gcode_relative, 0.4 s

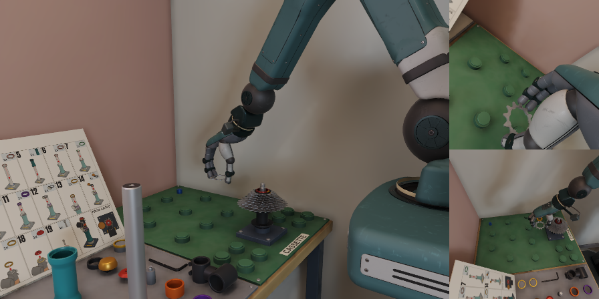R 554 -93 147, 3 -1 -100, 98 -21 3, 47, tips 15 15 124, 21 76 125, 4 77 125. Base. Camera 4 632 405, 58 -79 -20, -81 -59 -1

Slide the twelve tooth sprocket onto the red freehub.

G91 G1 X-52.9 Y-15.5 Z15.2 A-0.2 B-0.5 C-3.6 S32.3
